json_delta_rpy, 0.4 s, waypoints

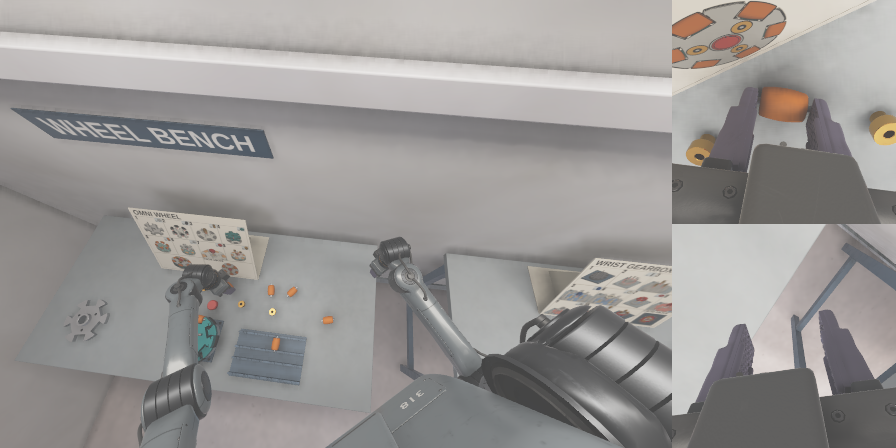R 300 -267 1001, 0 0 -100, 10 -99 0, 56. L 558 274 890, 0 0 -100, -95 -31 0, 43. Base. Camera 212 -30 1809, 36 -21 -91, -50 -87 0

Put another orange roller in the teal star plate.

{"right": {"position": {"x": 0.1, "y": 0.0, "z": 0.0}}, "left": {"position": {"x": -0.5, "y": 0.5, "z": 4.9}, "grip": 0.25}, "base": {"forward": 0.1, "left": 0.0, "turn_left": 0.0}}
